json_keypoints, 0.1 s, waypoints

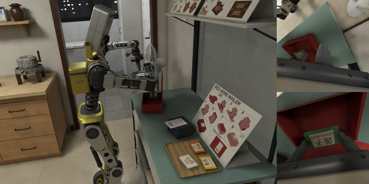R 435 71 111, 17 -5 -98, 28 96 0, 86. L 385 313 237, 10 -17 -98, 76 65 -4, 0. Base. Camera 52 -1357 754, 17 90 -39, 98 -21 -6
{"right": {"points": [415.1, 77.2, 229.1, 420.2, 20.4, 111.0, 450.0, 121.8, 110.8]}, "left": {"points": [372.9, 333.7, 354.5, 392.1, 319.8, 236.5, 376.9, 306.8, 237.2]}, "base": [0.0, 0.0, 0.000]}

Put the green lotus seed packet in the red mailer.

{"right": {"points": [415.9, 76.9, 228.4, 421.6, 23.3, 110.3, 449.6, 118.8, 110.2]}, "left": {"points": [372.1, 334.2, 354.2, 392.2, 320.2, 236.3, 377.0, 307.1, 237.0]}, "base": [-0.2, 0.1, 0.001]}
